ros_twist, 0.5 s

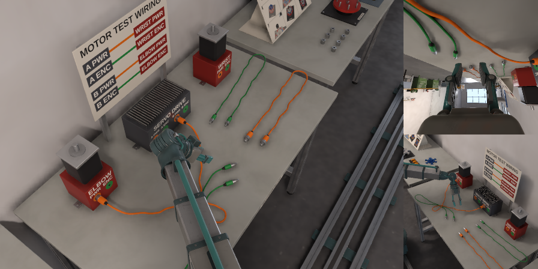R 563 -525 87, -16 -61 -78, 97 -25 0, 37. Base. Camera 111 112 1152, 37 -51 -77, -81 -58 0

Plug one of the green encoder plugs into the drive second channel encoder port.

twist: {linear: {x: -0.036, y: 0.025, z: -0.010}, angular: {x: 0.00, y: 0.00, z: -0.39}}
gripper: {position: 0.037}
cmd_vel: {linear: {x: 0.000, y: 0.000}, angular: {z: 0.000}}
